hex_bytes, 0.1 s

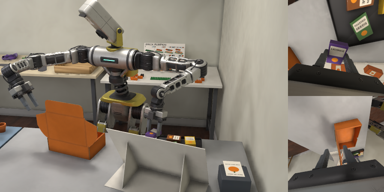R -568 606 1422, 51 84 -20, 35 1 94, 45. L 46 738 1389, -12 98 -17, 80 -1 -60, 49. Base. Camera 853, 0 36 93, 100 0 0

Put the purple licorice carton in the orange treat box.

8008008008008008009857366C482983281290EA59800800800
